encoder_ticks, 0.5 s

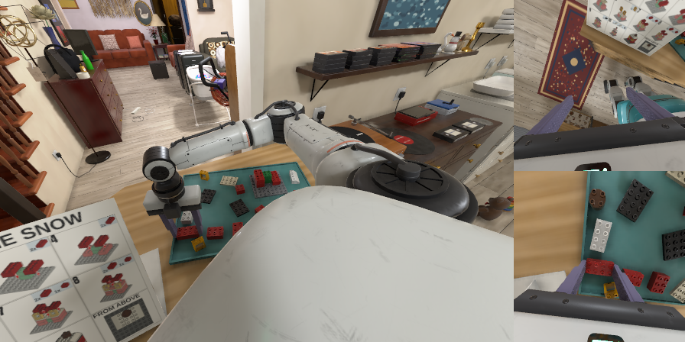R joints 77 51 -91 103 80 -81 103, 453 -246 26, 0 0 -100, -77 -64 0, 62. L joints -2 128 44 120 -37 99 -129, 269 258 382, 0 0 -100, 0 -100 0, 128. Torso joints 375. Base. Head -60 40. Camera 112 -74 533, 38 -66 -65, -87 -50 0
2930,2626,1013,3215,2955,1123,3221,62,2021,3501,2554,3408,1628,3173,575,128,375,0,0,2048,1363,2505

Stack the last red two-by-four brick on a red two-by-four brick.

2990,2692,1007,3258,3002,1095,3142,52,2022,3504,2556,3404,1631,3176,574,128,372,0,0,2048,1364,2505
